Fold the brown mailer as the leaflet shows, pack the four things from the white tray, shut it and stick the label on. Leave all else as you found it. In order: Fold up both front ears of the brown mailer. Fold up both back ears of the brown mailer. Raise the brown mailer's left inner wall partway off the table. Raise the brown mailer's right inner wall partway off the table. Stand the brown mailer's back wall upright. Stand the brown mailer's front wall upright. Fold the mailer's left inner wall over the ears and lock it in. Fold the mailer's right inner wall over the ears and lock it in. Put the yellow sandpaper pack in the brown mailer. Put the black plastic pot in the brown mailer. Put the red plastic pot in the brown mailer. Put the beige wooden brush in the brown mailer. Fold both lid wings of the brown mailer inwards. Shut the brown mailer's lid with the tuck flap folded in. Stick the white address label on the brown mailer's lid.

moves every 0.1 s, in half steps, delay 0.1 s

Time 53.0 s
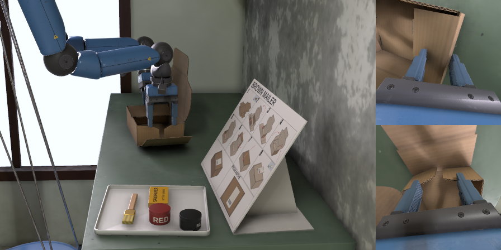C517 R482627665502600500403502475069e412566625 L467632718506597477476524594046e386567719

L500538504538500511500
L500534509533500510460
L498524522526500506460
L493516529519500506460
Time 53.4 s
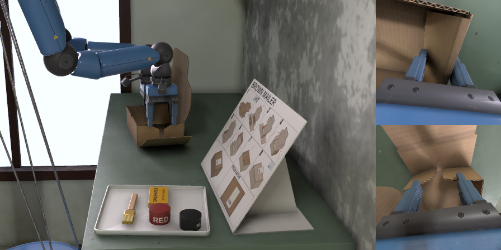C517 R482627665502600500403502475069e412566625 L467639719499600503476497597045e389566717

L495508521511500503462
L498508513503500501500
L501508502493500499500
L502506499487500498500
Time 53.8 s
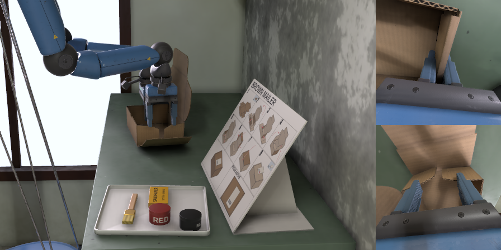C517 R481627665502600500403502475069e412566625 L466639722499600505476495597014e389566717

L503506501492500498500
hold
hold
hold
hold
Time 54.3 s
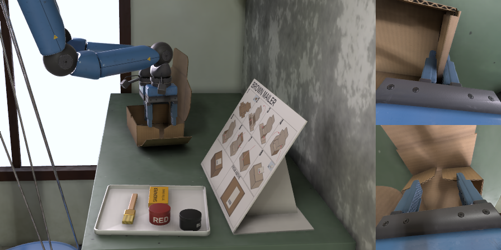C517 R481627665502600501403502475069e412566625 L466639722500600500476500597013e388567718

L502512504503500501506
L500516504506500503500
L501520506511500503500
L500524509516500505500
L499526507519500506506
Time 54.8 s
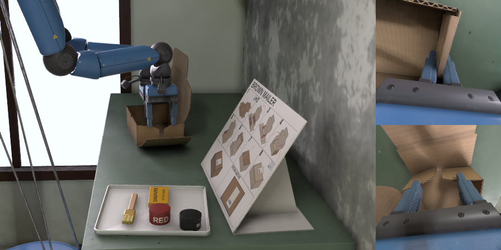C517 R481627665502600500403502475069e412566625 L466640722500600504476496597014e389566717

L499526507517500507506
L498526505513500507506
L500524504507500505506
L499522503505500504506
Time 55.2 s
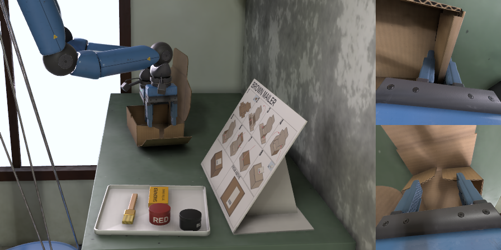C517 R481627665502600500403502475069e412566625 L466640723498599513476487596019e390566716

hold
R496518497499502503500
R497480495499504503500 L499518503
R500442488500510504476
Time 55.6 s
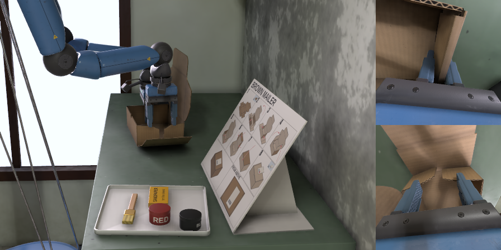C517 R481626665501600500403501476070e411567625 L466641723498599513476487596019e390566716

R516436471502532504500 L499516503504500503506
R520462448502556504500
R520488437500568504500
R521504434500570504500
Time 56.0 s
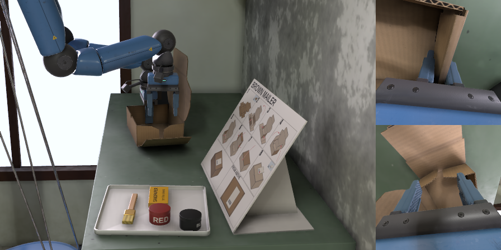C517 R483615656499600502400499506062e412567622 L466642723498599513476487596019e390566716

R521508434500568504500
R520508437501568502500
R520510437501568502500
R522510436502570504500
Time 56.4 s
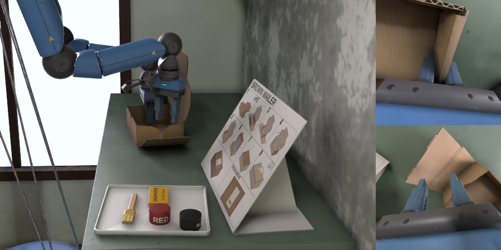C517 R487617641498600504417496556045e412567618 L466642723498599513476487596019e390566716

R522508436500570504500
R522512436499568503500
R519536439501562502500
R515562448501552502500
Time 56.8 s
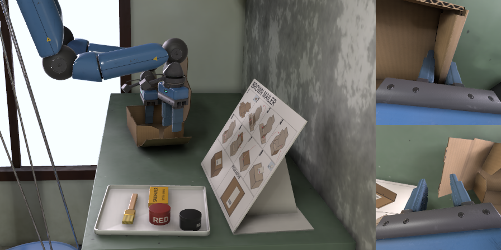C517 R491619627498600506456494590045e414567614 L466642723497599513476487596019e390566716

R510584469501532502500
R506592490
R501560506
R497516520503498501500
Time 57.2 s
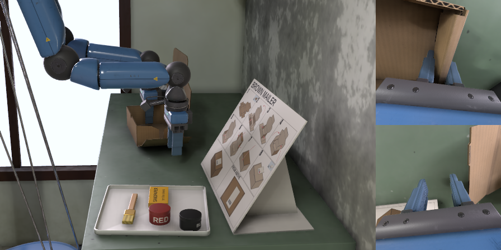C517 R493637621498600508475492597045e415566613 L466642723497599513476487596019e390566716

R493478533511500503500
R491456542519500506500
R488446550526500506500
R488446557529500507500 L498512501
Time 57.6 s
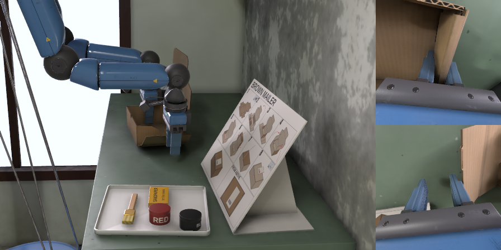C517 R491631629495598518476482595045e414567613 L467642723497599513476487596019e390566716

R486456562530500509500
R485470568527500508500
R484480570524500507500
R481486574522498506500
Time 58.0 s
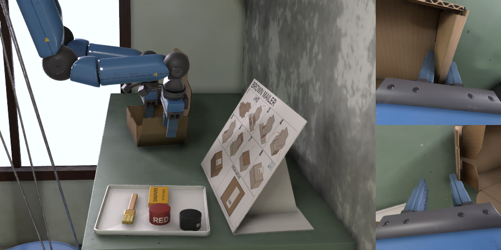C517 R488622641491593536477463590045e413567614 L467642723497599513476487596019e390566716

R481494579514500504500
R483498578
R485506568
R486516558
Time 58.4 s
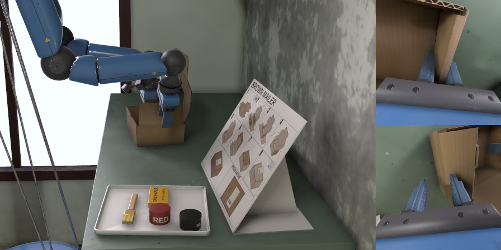C517 R483620659489588545478453586045e411567617 L467642723497599513476487596019e390566716

R488524545
R492528536
R494530526496498500500
R498532517487498498500
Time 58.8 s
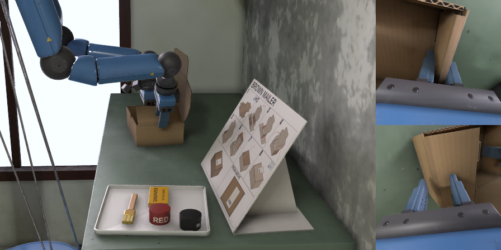C517 R481625668489589545478454586045e411567619 L467642723497599513476487596019e390566716

R500536512474500494500
R499538507462500489500
R502540504457500487500
R504540498456500490500
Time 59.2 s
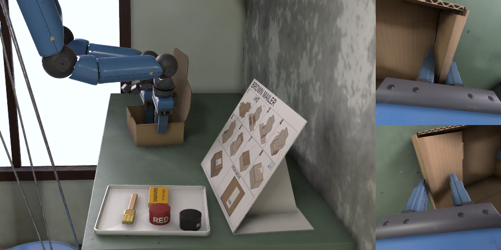C517 R480632670494597524476475594045e412566623 L467642723497599513476487596019e390566716

R503540496460500490500
R505534493466500491460
R507526480474500494460
R510516472481500494460
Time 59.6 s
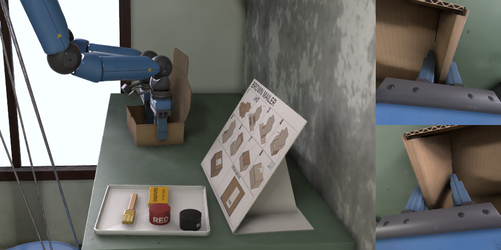C517 R480639669501600497475503597045e415565629 L467642723497599513476487596019e390566716

R506508478489500497500
R503504489497500499460
R502504492508500502490
R499506503515498506491
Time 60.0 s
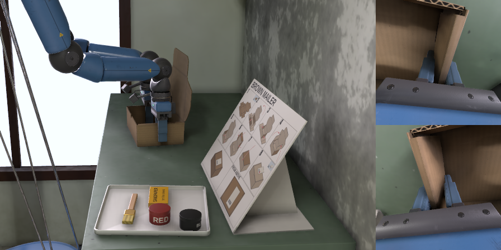C517 R481640666502600494476506597015e414565627 L467642723497599513476487596019e390566716

R499506503508498502493
R501506502501500502493
R501502502500500500479
hold
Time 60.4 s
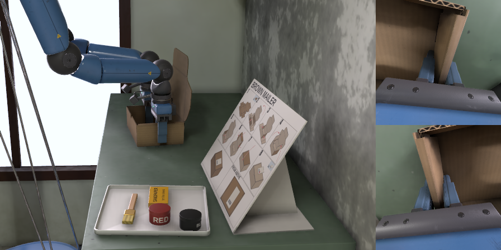C517 R481641667500600500475500597017e414565627 L467642723498599513476487596019e390566716

hold
R501500502
hold
hold
R503504501496500500506
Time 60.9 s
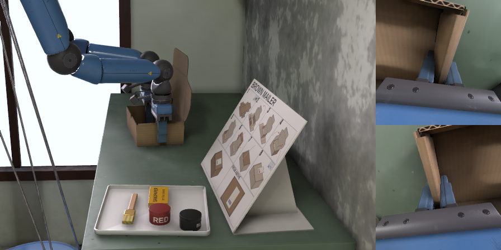C517 R481641666500600500475500597013e414565627 L467642723497599513476487596019e390566716

R502508499492500498500
R501514497487500498500
R503518496482500496500
R502520495479500495506
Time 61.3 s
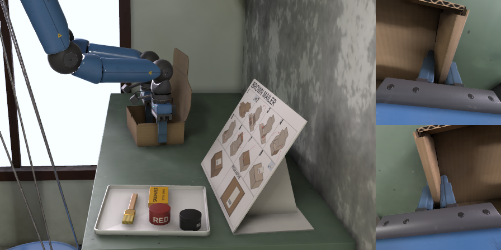C517 R481641666501600495476505597015e415565628 L467642723497599513476487596019e391566716

R501522497482498496506
R501522497485500497506
R499520498490500499506
R500520500493500499506
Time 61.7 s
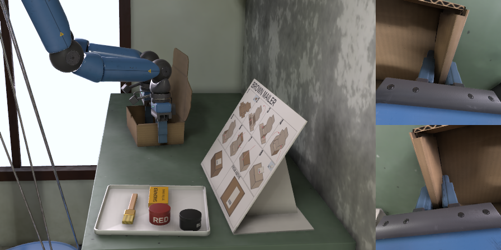C517 R482641665504599488476513596019e415564630 L466642723497599513476487596019e391566716

hold
R500518500494500501515 L499508503504500503515
R502512499497500499500 L498506501503500501500
R508494502502500499500 L498502501500502500500
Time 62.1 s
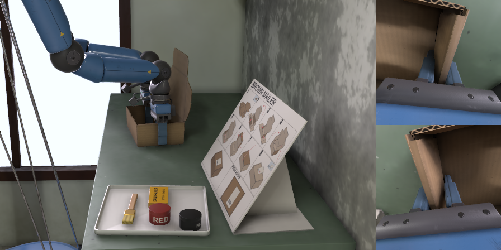C517 R481643665503599487475514596034e415564630 L466642723497599513476487596019e390566716

R506494499502500499500 L498500501
R503488501502500499500 L500492500500500500500
R496448505514500504500 L501454493487498498500
R493404504523498508500 L497414490477498496500
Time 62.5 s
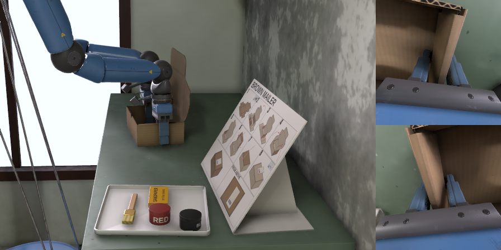C517 R482640666503599490475511596034e414565628 L466640723498599510476490596034e388567717

R493392483517492507500 L497396495483502493500
R497404456506484503529 L499398503492510493504
R501442419501472502500 L501418513494526489500
R504482391500460500500 L503440521492542481500
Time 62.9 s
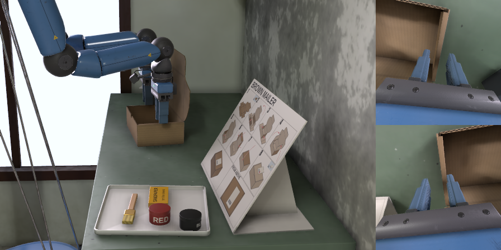C517 R481620662500600500469500595034e411567624 L466621722502600500478501598034e385567718

R504500379500456500500 L503458526492548477500
R503504377498454501500 L500468525494550476500
R503504377498454501500 L500472525494550476500
R503504377497456499500 L499474523494548476500
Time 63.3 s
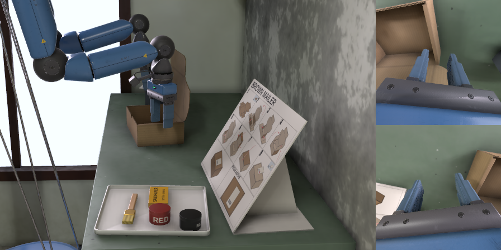C517 R482618633500600501437499578063e405569615 L466610728518598489518507598038e378569720

R503506377497456499500 L499472523494548476500
R503506377500454500500 L499472523495550478500
R503504377500454500500 L499472523494550476500
R505504376497456499500 L499472523494550476500
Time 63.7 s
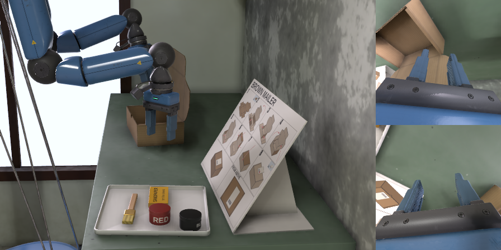C517 R483619607500600501415499552063e404569610 L466604733529592475554506584038e376569722

R505504376497456499500 L504472523492550477500
R505504376497454499500 L511472524489550481500
R503506377498454501500 L530474525485548485500
R505510383498458501500 L547476524481548490500
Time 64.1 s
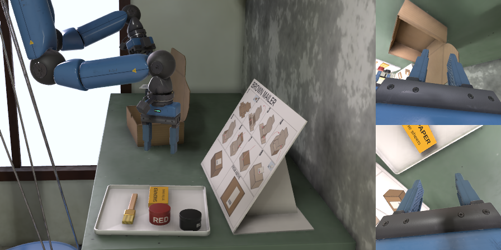C517 R484620580500600500402500521063e409567604 L468597738531585456582500557038e384567729

R505534409499468498500 L561480524477544495500
R503558439499478498500 L568484524477540499500
R500554463498486501500 L553486517482530501500
R500524484 L522492506
